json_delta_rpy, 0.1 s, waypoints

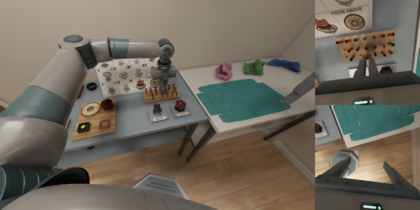R 447 -434 264, 0 0 -100, 0 -100 0, 128. L 628 74 62, 0 0 -100, 41 -91 0, 11. Base. Head 11 49. Camera 132 13 513, 64 12 -75, 19 -98 0

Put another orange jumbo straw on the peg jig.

{"right": {"position": {"x": -0.1, "y": 0.0, "z": -0.1}, "rotation": {"roll": -0.1, "pitch": -0.1, "yaw": 0.0}}, "left": {"position": {"x": -7.1, "y": 2.2, "z": 39.6}, "rotation": {"roll": 0.0, "pitch": -0.4, "yaw": -0.4}, "grip": 0.06}, "base": {"forward": -0.5, "left": -0.3, "turn_left": 0.0}, "head": {"pan": -0.5, "tilt": -0.1}}
